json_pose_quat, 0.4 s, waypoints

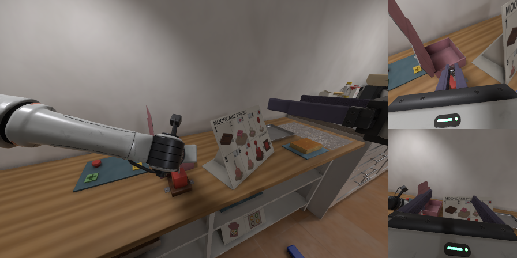R 453 -255 385, 90 43 -7, 43 -90 -4, 128. L 573 33 156, 80 -1 -61, -1 -100 0, 15. Base. Camera 162 -5 456, 91 -5 -42, -6 -100 0
{"right": {"position": [0.453, -0.255, 0.385], "rotation": [0.163, -0.716, -0.150, -0.662], "gripper": 0.128}, "left": {"position": [0.573, 0.033, 0.156], "rotation": [0.004, 0.896, -0.005, 0.444], "gripper": 0.015}, "base": [0.000, 0.000, 0.000]}

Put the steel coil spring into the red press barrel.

{"left": {"position": [0.573, 0.033, 0.149], "rotation": [0.004, 0.896, -0.004, 0.444], "gripper": 0.005}}
